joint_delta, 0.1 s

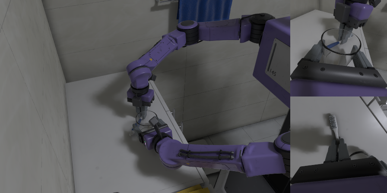R joints 83 33 94 73 50 107 135, 602 -186 22, 0 0 -100, -78 63 0, 9. L joints 87 16 62 65 33 -42 75, 610 -95 52, 12 -96 -25, -99 -13 0, 79. Torso joints 680. Camera 777 572 746, -19 -75 -63, -96 28 -5

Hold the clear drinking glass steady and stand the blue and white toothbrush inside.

R552517483493500537438491 L499500501500500500498496
